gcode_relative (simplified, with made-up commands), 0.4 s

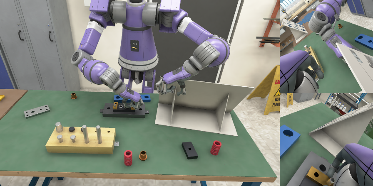R 381 65 33, -2 1 -100, -18 98 1, 8, tips 18 31 106, 18 62 108, 6 45 62, -10 44 55. L 459 240 198, 0 0 -100, -9 100 0, 35, tips 15 -13 110, 15 -81 111, 7 -44 75, -10 -41 66. Base. Camera 1127 221 632, -83 -14 -55, -18 98 3

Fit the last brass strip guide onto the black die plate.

T1 G91 G1 X0.0 Y0.0 Z0.0 A0.0 B0.0 C0.0 S13.5
T1 M100 (thumb) -0.7 -16.1 5.9
T1 M100 (index) -2.2 17.1 7.1
T2 G91 G1 X0.0 Y0.0 Z0.0 A0.0 B0.0 C0.0 S35.0
